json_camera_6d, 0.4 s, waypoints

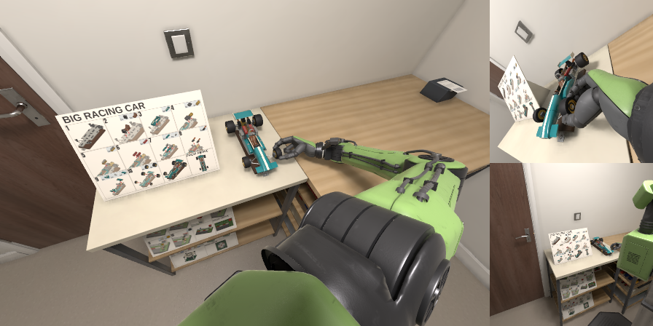R 133 -42 710, -91 42 0, -33 -71 62, 35, tips 14 20 124, 23 70 125, 5 71 124, -10 43 55. Base. Head -38 52. Camera 592, 0 -61 -79
{"arm": {"position": [0.133, -0.042, 0.710], "rotation": [-0.258, -0.560, -0.787, -0.333, -0.714, 0.616], "gripper": 0.035, "thumb": [0.014, 0.020, 0.124], "index": [0.023, 0.070, 0.125], "middle": [0.005, 0.071, 0.124], "ring": [-0.010, 0.043, 0.055]}, "base": [0.000, 0.000, 0.000], "head": [-0.662, 0.909]}

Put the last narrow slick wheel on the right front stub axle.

{"arm": {"position": [0.133, -0.041, 0.710], "rotation": [-0.254, -0.559, -0.789, -0.344, -0.711, 0.614], "gripper": 0.028, "thumb": [0.014, 0.019, 0.124], "index": [0.023, 0.071, 0.125], "middle": [0.005, 0.072, 0.125], "ring": [-0.010, 0.043, 0.055]}, "base": [0.000, 0.000, 0.000], "head": [-0.656, 0.909]}
